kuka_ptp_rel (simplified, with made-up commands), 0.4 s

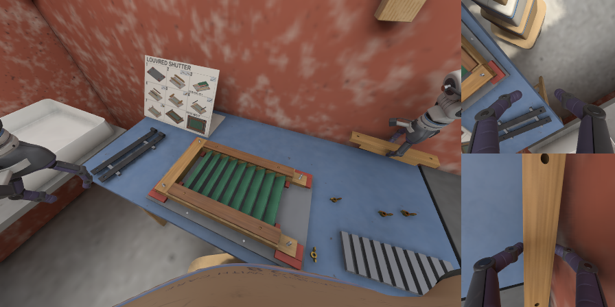R joints 99 50 -128 26 -65 27 110, 440 -677 80, 18 -13 -97, 79 -57 23, 43, tips 0 -30 145, 0 30 146. L joints 143 55 -129 126 -79 25 89, 309 364 187, 0 0 -100, -43 90 0, 54, tips 0 36 146, 0 -35 146. Torso joints 512. Base. Camera 98 -9 528, 64 -7 -76, -10 -99 0

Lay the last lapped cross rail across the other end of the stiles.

R: PTP_REL {A1 2.50, A2 -0.53, A3 -1.33, A4 -0.73, A5 -2.33, A6 0.69, A7 -1.35}
R: GRIP(28.5)
L: GRIP(54.6)
